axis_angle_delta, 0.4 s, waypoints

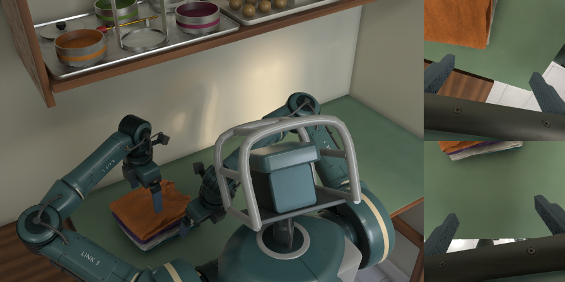R 311 44 199, 38 7 -92, 21 -98 1, 110. L 426 148 245, 1 0 -100, -98 -17 -1, 109. Base. Camera -467 377 1075, 73 -35 -59, -46 -89 -4

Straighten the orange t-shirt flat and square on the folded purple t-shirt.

done
